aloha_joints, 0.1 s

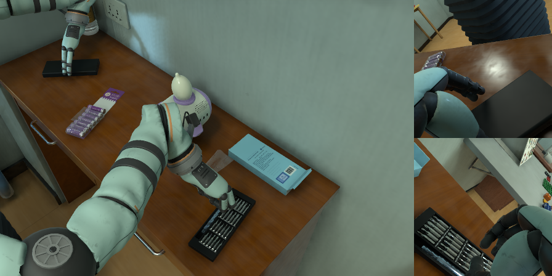R joints 75 37 -68 75 79 -117 156, 625 -198 62, 6 3 -100, 46 -89 0, 6, tips 15 26 90, 15 53 92, 5 37 62. L joints 50 55 -28 44 149 -147 -53, 452 451 28, -25 9 -96, 36 93 0, 80, tips 13 7 104, 18 -85 106, 3 -85 106. Torso joints 202. Base. Camera 449 -553 678, 28 62 -73, 91 -42 -1
[0.871, 0.953, -0.483, 0.771, 2.595, -2.567, -0.933, 0.99, 0.013, 0.007, 0.104, 0.018, -0.085, 0.106, 0.003, -0.085, 0.106, 1.312, 0.648, -1.192, 1.302, 1.376, -2.037, 2.725, 0.07, 0.015, 0.026, 0.090, 0.015, 0.053, 0.092, 0.005, 0.037, 0.062, 0.202, 0.000, 0.000, 0.000]

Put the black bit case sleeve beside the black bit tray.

[0.868, 0.926, -0.464, 0.735, 2.537, -2.547, -0.977, 0.99, 0.013, 0.007, 0.104, 0.018, -0.085, 0.106, 0.003, -0.086, 0.106, 1.313, 0.648, -1.192, 1.303, 1.376, -2.037, 2.725, 0.07, 0.015, 0.026, 0.090, 0.015, 0.053, 0.092, 0.005, 0.037, 0.063, 0.202, 0.000, 0.000, 0.000]
